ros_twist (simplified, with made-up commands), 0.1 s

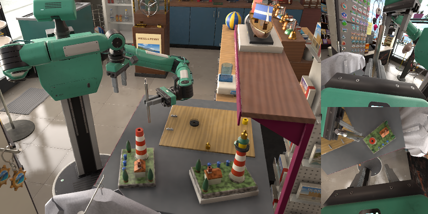R 469 169 409, -1 0 -100, 68 -73 0, 60. L 514 275 323, 9 -100 -3, -100 -9 0, 12. Base. Camera 1501 -84 954, -78 33 -53, 41 91 -2

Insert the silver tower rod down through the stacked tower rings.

right_twist: {linear: {x: 0.119, y: 0.115, z: 0.002}, angular: {x: 0.00, y: 0.00, z: 0.00}}
right_gripper: {position: 0.060}
left_twist: {linear: {x: 0.016, y: -0.136, z: 0.007}, angular: {x: -0.04, y: -0.02, z: -0.02}}
left_gripper: {position: 0.000}
cmd_vel: {linear: {x: 0.000, y: 0.000}, angular: {z: 0.00}}
